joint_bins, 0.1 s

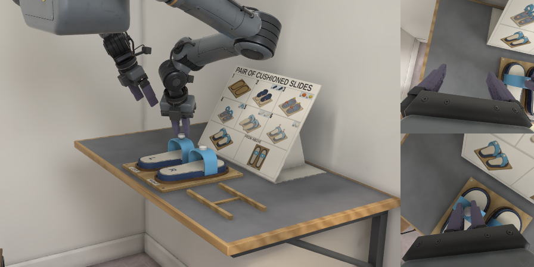R joints 63 9 -105 101 -48 -47 -61, 359 110 906, 34 33 -88, 70 -71 0, 19. L joints -8 79 -28 134 -38 -47 -71, 350 330 963, 47 0 -88, 0 -100 0, 94. Torso joints 541. Base. Camera -494 -1353 1361, 51 82 -26, 85 -53 1

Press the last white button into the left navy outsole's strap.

128 128 128 127 129 128 127 1 128 128 128 128 128 128 128 255 128 128 128 128
